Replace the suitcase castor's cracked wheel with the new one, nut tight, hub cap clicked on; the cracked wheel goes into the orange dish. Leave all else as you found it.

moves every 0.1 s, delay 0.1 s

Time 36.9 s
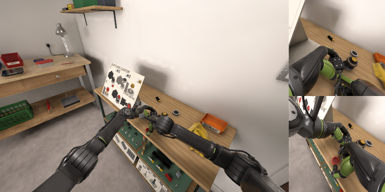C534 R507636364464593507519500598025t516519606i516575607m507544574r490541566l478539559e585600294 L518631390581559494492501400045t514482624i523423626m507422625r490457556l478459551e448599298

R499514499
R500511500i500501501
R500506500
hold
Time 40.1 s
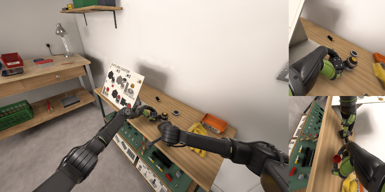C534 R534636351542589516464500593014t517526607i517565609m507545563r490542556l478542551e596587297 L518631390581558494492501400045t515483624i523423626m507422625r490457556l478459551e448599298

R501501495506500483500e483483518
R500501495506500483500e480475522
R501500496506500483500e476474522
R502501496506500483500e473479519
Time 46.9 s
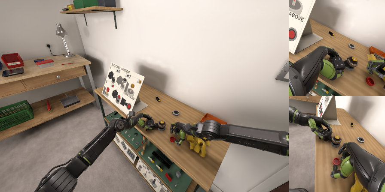C534 R541633349459591491479500598026t516518606i516575608m506544574r490540566l479539559e621562284 L512634374582557495492502400045t517483624i525423626m507423625r490457556l478459551e432611287

hold
hold
R499502500501500495500
R499506500502500491500
R499510500502500490500
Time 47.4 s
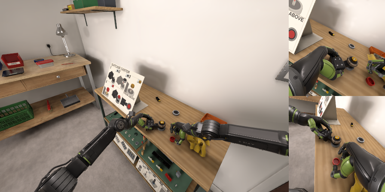C534 R541634349461592492479500598026t516518606i516575608m506544574r490540566l479539559e621562284 L512634374582557495492502400045t517483624i525423626m507423625r490457556l478459551e432611287

R499512500502501490500
R499513500
R499512500501500498500e496504504
hold
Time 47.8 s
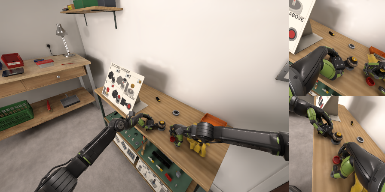C534 R542639349473596494479500598026t516518606i516575608m506544574r490540566l479539559e619565287 L512634374582557495492502400045t517483624i525423626m507423625r490457556l478459551e432611287

R500501500
Lt501449478i496527493
Rt501511500i501488500
hold
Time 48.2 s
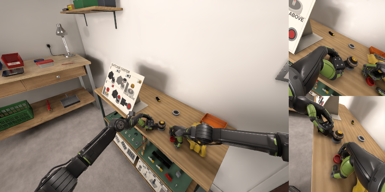C534 R542641349473596495479499598026t516518606i516575608m506544574r490540566l479539559e618565287 L512634374582557495492502400045t517483624i525423626m507423625r490457556l478459551e432611287

Ri501489500
Rt500501500i500499499
Rt500496499i501497497m500500499r500500499l500500499
Rt499499498i501494496m500500497r500500497l500500497
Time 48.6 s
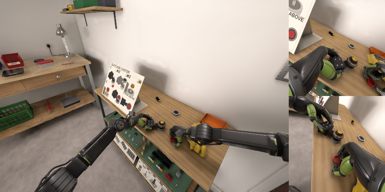C534 R542641349473596495479499598014t517526607i517566609m506544574r490540566l479539559e618565287 L512634374582557495492502400045t517483624i525423626m507423625r490457556l478459551e432611287

Rt500503498i501493497l501500497
Rm500500497r500500497
R499496500500500498500t501507498i501493498m500500497r500500497l501501497
R498490500501499495500i501491498m500500497
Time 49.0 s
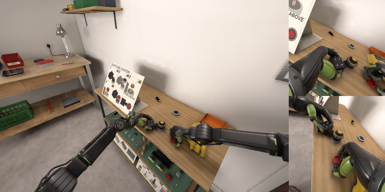C534 R542641349473596495479499598014t517525606i518565607m506544571r490540563l479539557e618565287 L512633374582557495492502400045t517483624i525423626m507423625r490457556l478459551e432611287

R497489499502499491500i502490497m500500497r500500497
R496493499503498486500m500500497r500501497l500500498
R496496499504498484500
R496498499504497483500m500500497r500501497l500500498
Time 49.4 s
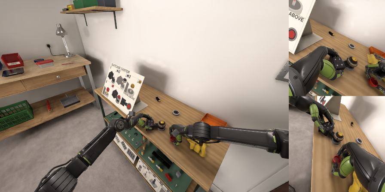C534 R541638349485599497477499597014t518526607i518565609m506544567r490541560l479540554e616563290 L512633374582557495492502400045t517483624i525423626m507423625r490457556l478459551e432611287

R496498499504497482500
R496498499505498482500
R496499498505498482500t499505497m500501498r499501499l500501499
R496499499504498482500
